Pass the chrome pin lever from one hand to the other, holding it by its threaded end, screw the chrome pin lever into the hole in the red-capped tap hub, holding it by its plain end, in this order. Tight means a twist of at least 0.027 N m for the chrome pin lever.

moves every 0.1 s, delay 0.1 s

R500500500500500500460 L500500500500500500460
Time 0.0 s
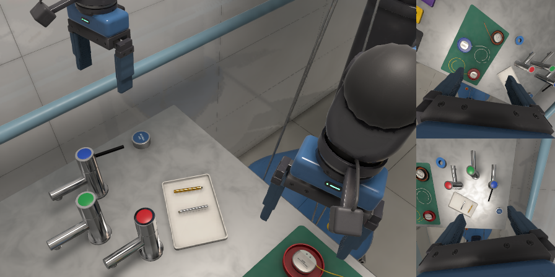C548 R454610387492599491420499560094e511582446 L532612312486599492412491547094e591584371

R502502499501493501460 L499504502502494502460
R504507496502482503460 L497510505504484506460
R507512493504469505500 L496517509508473509500
R509516491506458507460 L495522512512464512460
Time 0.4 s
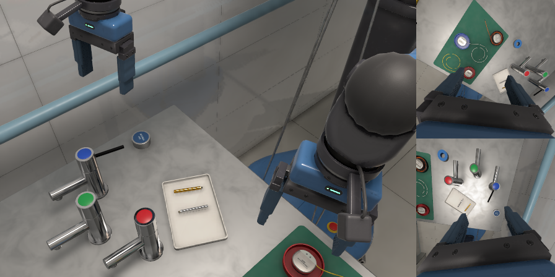C548 R455612386491599491410495543074e512583445 L531615313481598494406484530084e592586372

R510518491507453508463 L494524514515459513460
R511518491508452507500 L494522515517459512467
R511517491509452507500 L494519515519459511500
R510517491509451507500 L495518516520459511500
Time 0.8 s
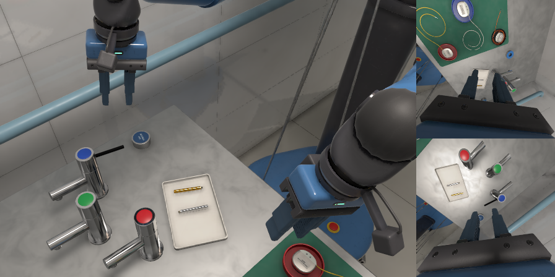C548 R460620382485599494405484472030e517586445 L529625320465594500412467465030e599593377

R511517492509451506500 L496516516522460511500
R511517493510452506500 L496514516524461510500
R511516493511452507500 L497512516526462509500
R512516493512452507500 L498511516527463509500
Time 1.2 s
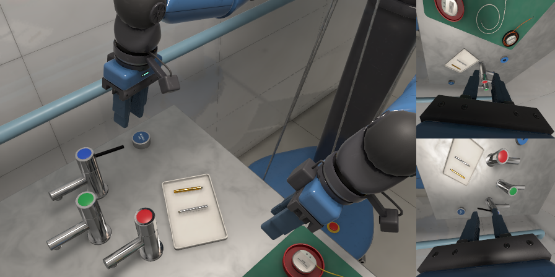C548 R465628378479598495452485413030e522588444 L526632327449586505456479413030e606600383

R512516493513453506500 L499509515528464508500
R511516494513453506500 L499508515530465508500
R512516494514453506500 L499507515531465508500
R512515495514453506500 L500505515532466507500
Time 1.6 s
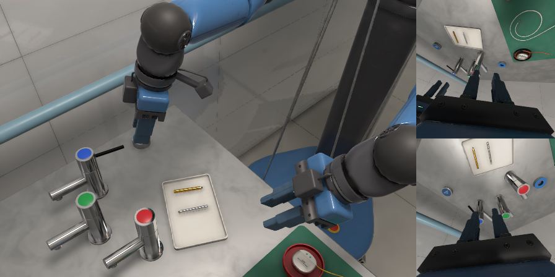C548 R470636375472596497524504403030e527591444 L526636333434575508510519402030e612605389

R512515495515453506500 L502503514534468507500
R512515495516453506500 L503502513535469507500
R512514495516453506500 L503502512536469507500
R512514495517454506500 L504501511537470507500
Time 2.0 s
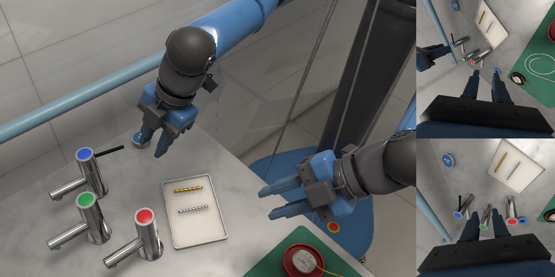C548 R475642373465594496580527447030e532594445 L527638339423563509547566441030e619609397

R513514496517454507500 L505500511538472507500
R513513496518454507500 L505499510538473507500
R513513496519455507500 L506498509539474507500
R513513496519455506500 L507498509540475508500
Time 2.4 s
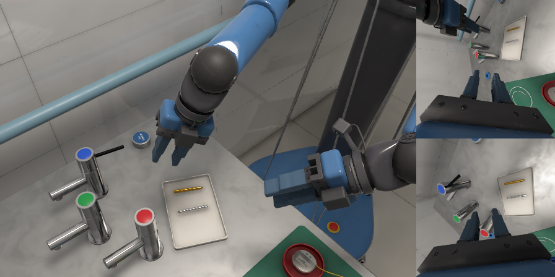C548 R481649371459591495589541520030e537597447 L529638344413549505550586510030e625612405

R513513497520455507500 L508497508541476508500
R513514497520455508500 L509497507542477508500
R513513497521456508500 L510497507542478509500
R513512497521456508500 L511496506542478509500
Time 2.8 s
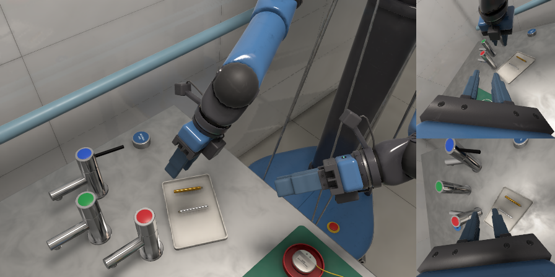C548 R486655369453588492548532582030e541599448 L532637347407536499524563574030e631613412

R513511498520460507500 L511496504539481509500
R511510498518466506500 L509497503534484509500
R508507498513473505500 L507498502526488507500
R506505499509481504500 L505499502518492505500
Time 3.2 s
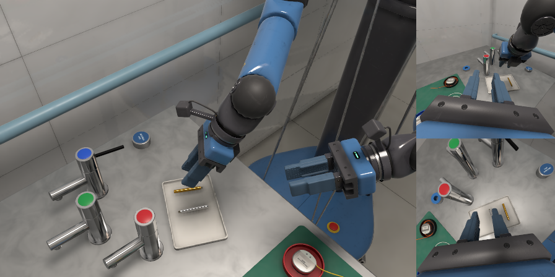C548 R492659368449586490491507599030e545600450 L537635349404526491494513599030e637614420

R504503500505489502500 L503499501510496503500
R501501500502496501500 L501499501504499501500
L500500500
L500500500
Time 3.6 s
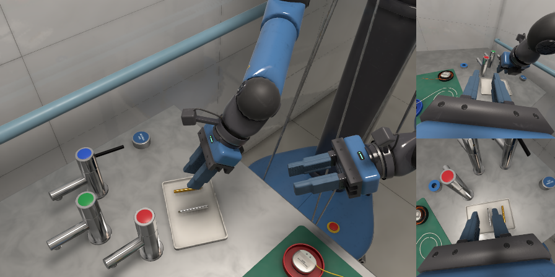C548 R493661368448585488477500597030e546601451 L538635349404524489489499599030e638614422

hold
R500502500 L500502500
R500509500e500509500 L500509500e500509500
R500517500e500518500 L500518500e500518501
R500523500e500521500 L500523500e500522501
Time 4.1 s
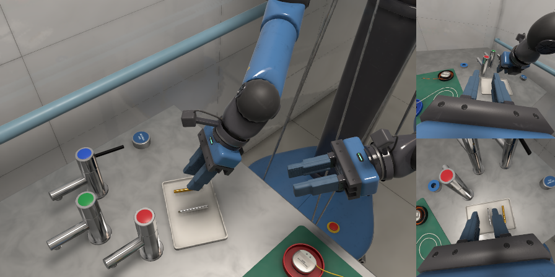C548 R493663368448585488477500597030e546603451 L538637349404524489489500599030e638615422

R500524500e500520499 L500524500e500520500
R500522500e500519500 L500522500e500520500
R500517500e500520500 L500517500e500520501
R500509501e500518501 L500509501e501517501
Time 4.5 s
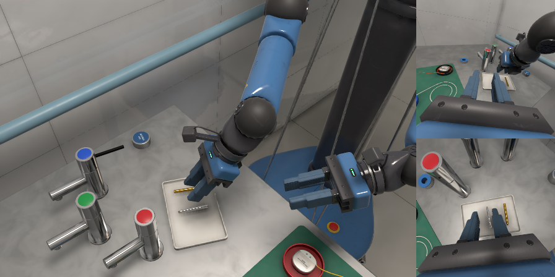C548 R493673368448585488478500597030e546612451 L538648349404524489489500599030e638624422

hold
hold
L500500500
hold
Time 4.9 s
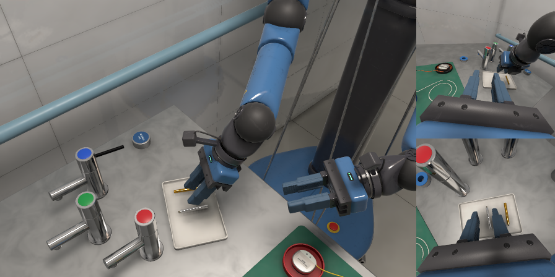C548 R493675368448585488477500597030e546616451 L538650349404524489489500599030e638629422

hold
R495509499
R489518498500499500500
R487522498
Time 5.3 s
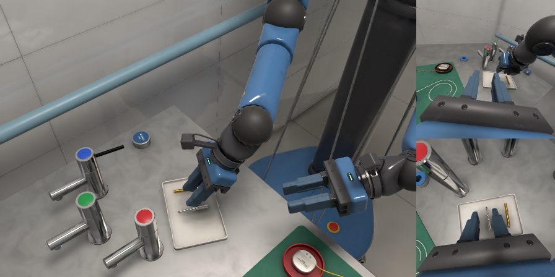C548 R491678368448585488477500597030e546616451 L538650349404524489489500599030e638629422

R488524498500498500500 L500500500
R490520498
R494515499
R497510499
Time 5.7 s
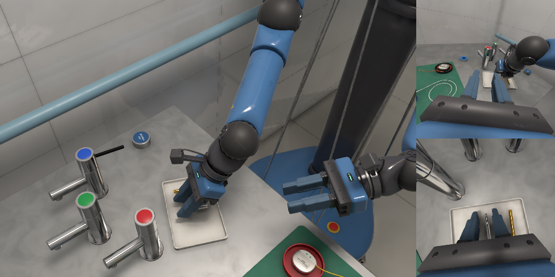C548 R486688367448585487475500597030e542613446 L538650349404524489489500599030e638629422

R499507500
hold
hold
hold
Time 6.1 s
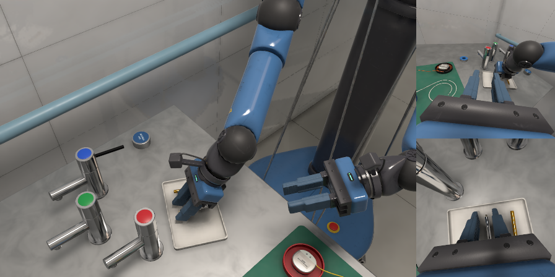C548 R486690367448585487475500597030e541611444 L538650349404524489489500599030e638629422

hold
hold
R500501501500500499470
hold
hold
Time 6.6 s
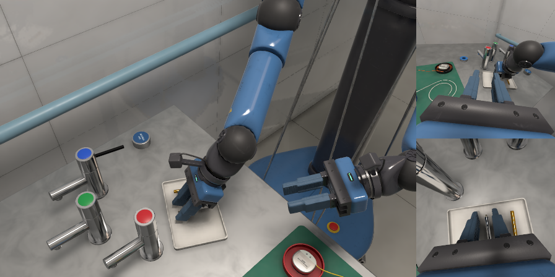C548 R486690367449585487475500597030e541611444 L538650349404524489489500599030e638629422

hold
hold
R500501500500500500500
hold
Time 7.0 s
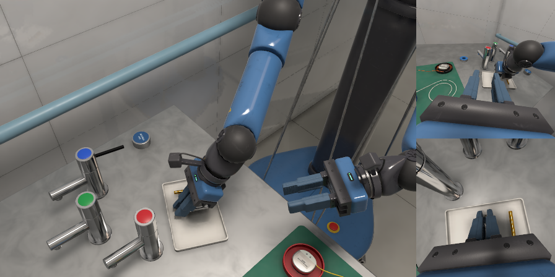C548 R486690367449585487475500597008e541611444 L538650349404524489489500599030e638629422

hold
R500496499499501500500 L496500503504499501500
R500486499498502499500 L488501508512497503500
R501473498494503497500 L480502514522495504500
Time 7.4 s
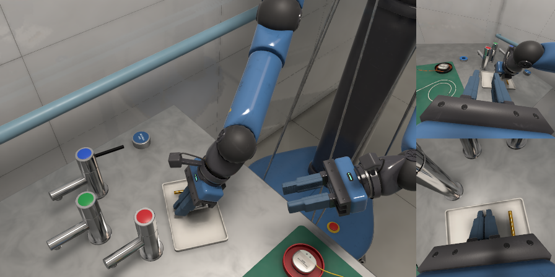C548 R486690367449585487476500597006e541611445 L537650350403524489488497599030e638629422

R504463500488506494500 L474503521530493506500
R509458503483508491500 L471504526535493507500
R513458504479508490500 L472505529537493506500
R514462505480508490500 L475505527535493506500
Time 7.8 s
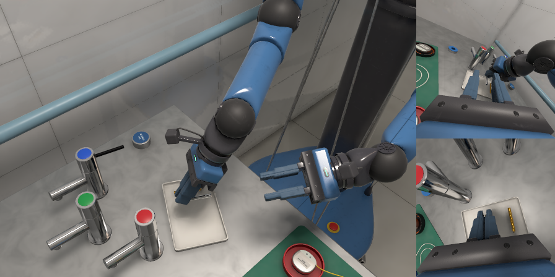C548 R488675367455586476485519597007e543618455 L526652358403520489481455587030e638629422

R512467506483506491500 L480506524530494505500
R510474505487504493500 L486505519523496503500
R508482503491502495500 L490504514517497502500
R505490502495501497500 L494502508510498501500
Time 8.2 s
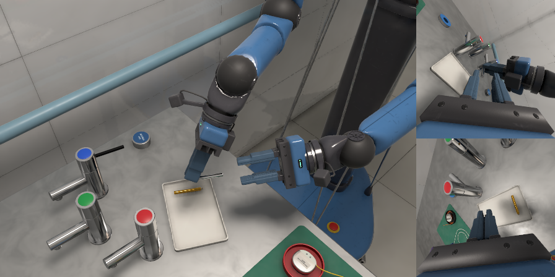C548 R493660369463583458498545589007e547623466 L517654369402518489479420556030e638629421

hold
R500499500
hold
hold
L493501501501501500500
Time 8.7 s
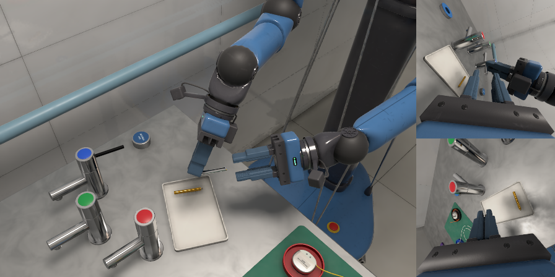C548 R495657370465582454500549587007e547624468 L515655371402518489479415548030e638629421

L485502500
L481503499
L481503499
L484502499
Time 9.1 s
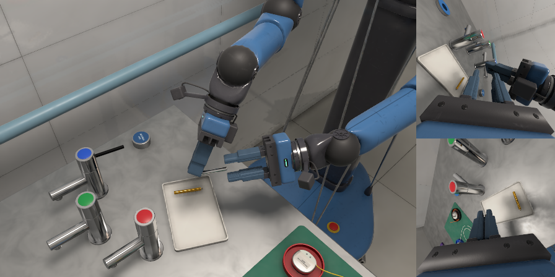C548 R495657370465582454500549587007e547624468 L510656371402518490480415548030e634629418

L488502499
L492502499
L495500500
hold
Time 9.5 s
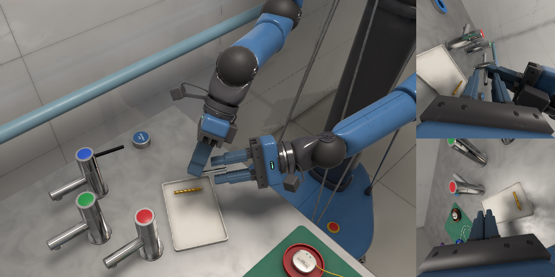C548 R494657370465582454500549587007e547624468 L504657370402518490480415548030e629628415

hold
hold
L500500500500500500470
hold
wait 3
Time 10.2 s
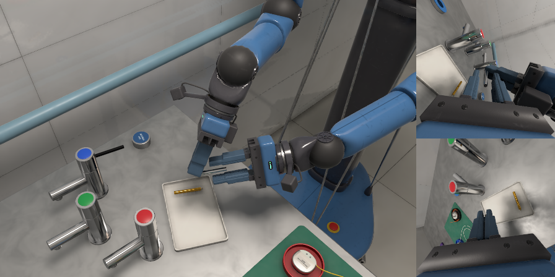C548 R495657370465582454500549587007e547624468 L503657370402518490479415548028e628628415

hold
hold
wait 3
R500500500499500500523
hold
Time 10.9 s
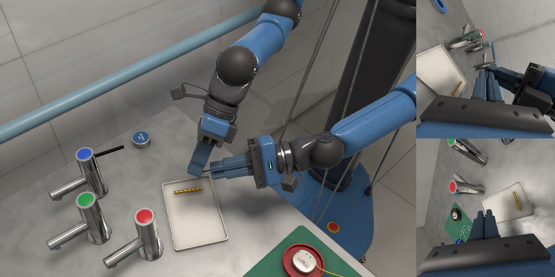C548 R495657370465582454500549587007e547624468 L503657370402518490480415548007e628628415

hold
hold
hold
hold
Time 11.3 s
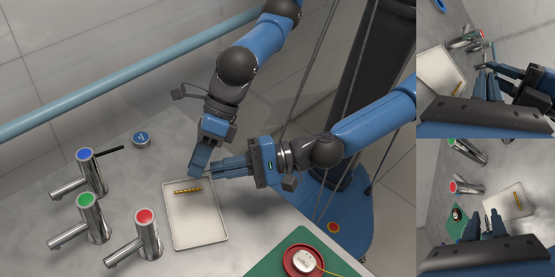C548 R494657370465581454500549587030e547624469 L503657370402518490479415548007e628628415

R502495503
R505488508
R507480515 L500500498502500501500
R507473523 L498501493506500502500
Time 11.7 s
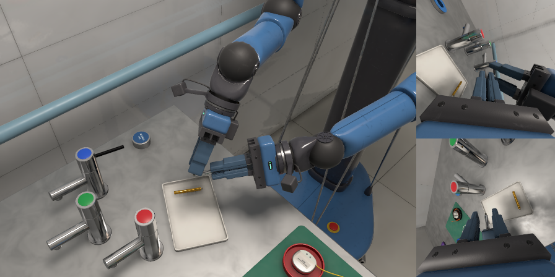C548 R495655371465581454500549587030e548624470 L503657370402518490479415548007e628628415

R504473526 L495504485512499503500
R501479525 L492506478519498505500
R499485521 L489508473526497507500
R498490515 L486509469533495509500
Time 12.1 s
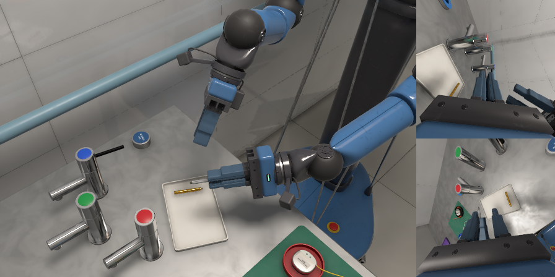C548 R498644382465581453500550587030e550626476 L501658364401514492484406531007e623627411

R499495509 L483508471536492511500
L483506477536490511500
L485505485532489509500
L488503492525490507500
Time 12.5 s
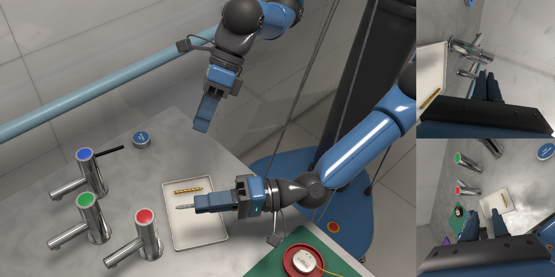C548 R497641386465581454500549587030e551627478 L494662352401503486500403477007e610623401

R500499501 L491501497518492506500
L494500499512495504500
L497500500507497502500
hold
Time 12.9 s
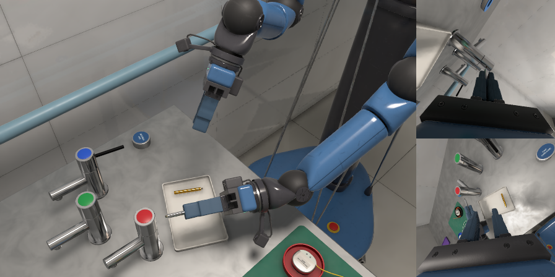C548 R497641387465581454500549587030e551627478 L490663349403500474513414450007e605620400

hold
hold
L496498498
L493497497499499500500
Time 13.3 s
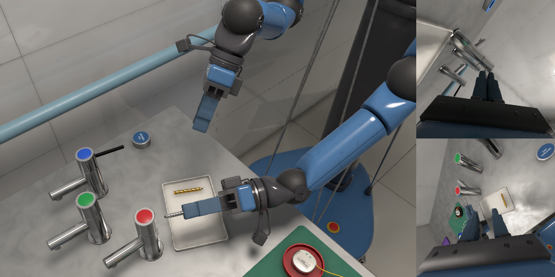C548 R497641386465581454500549587030e551627478 L490663350404500473514415448007e604620400

L492497497
L494500498
L495499499
L497499500
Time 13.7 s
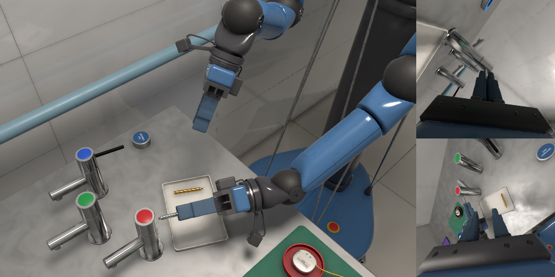C548 R497641386465581454500549587030e551627478 L487662348404500473514415449007e601619399

L498500500
L498500500
L497499499
hold
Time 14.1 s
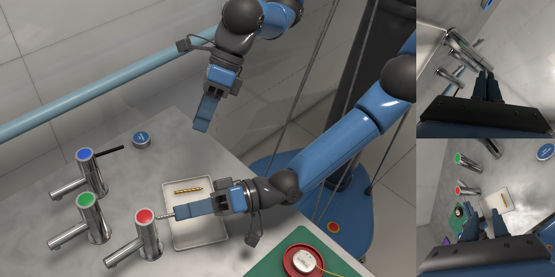C548 R497641386465581454500549587030e551627478 L485662348404500473514415449007e599618398

hold
hold
L498499499478500494500
L498499499455500488500
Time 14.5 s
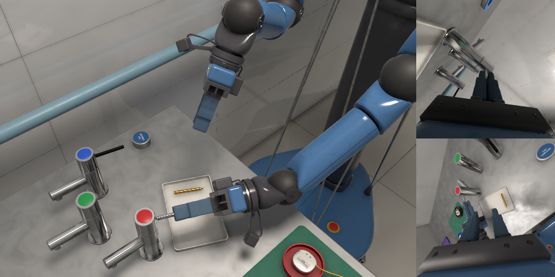C548 R497641387465581454500549587030e551627478 L485662348404500472514415449007e599617398

L498499499448500486500
L498499499448500485500
L498499499447500485500
L498499499447500485500
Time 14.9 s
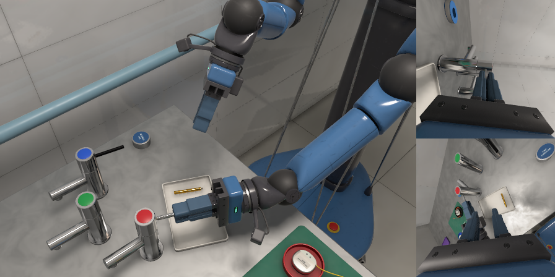C548 R497641387465581454500549587030e551627478 L485662348404500472494402519007e599617398

L498499499447500485500
L498498499447500485500
L498498499447500485500
L498498499447500486500
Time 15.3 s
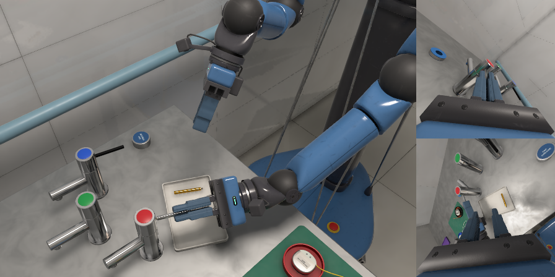C548 R497641386465581454500549587030e551627478 L485663348404500472476450583007e598617398

L498498499447500485500
L498498499447500485500
L498498499448500486500
L498498499447500485500
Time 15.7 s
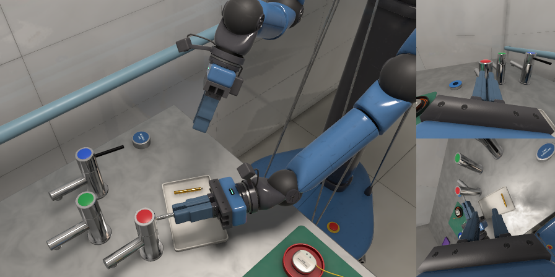C548 R497641386465581454500549587030e551627478 L485663348404500473474531591007e598617397

L498498500447500485500
L498498500447500486500
L498498500447500485500
L498499500447500485500
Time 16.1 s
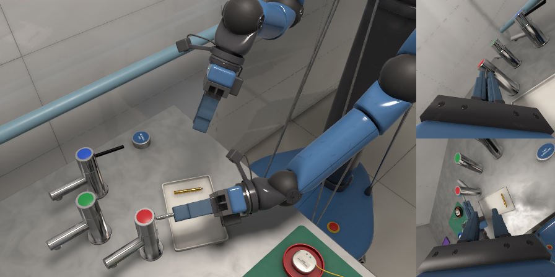C548 R497641386465581454500549587030e551627478 L485662348404500473489591539007e598617397

L498499500447500486500
L497499500447500485500
L497499500447500485500
L498499500451500486500
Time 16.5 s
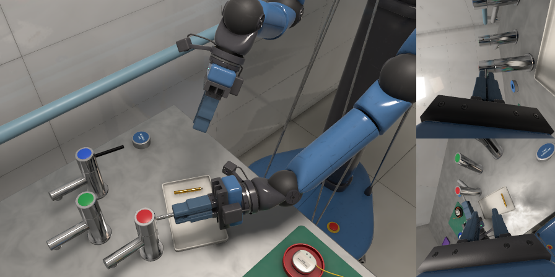C548 R497641387465581454500549587030e551627478 L485662348404500473511592461007e598617397

L500499500469500492500
L501499501
L502499501498500500500
hold
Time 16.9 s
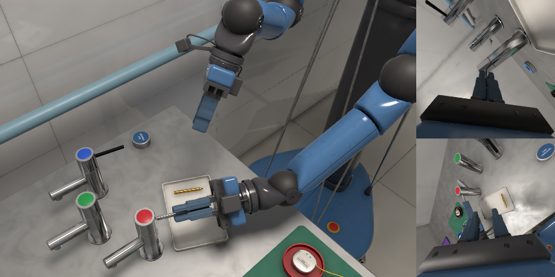C548 R497641386465581454500549587030e551627478 L485662348404500473521562424007e599617398

L501499501
hold
L501499501500500500510
hold
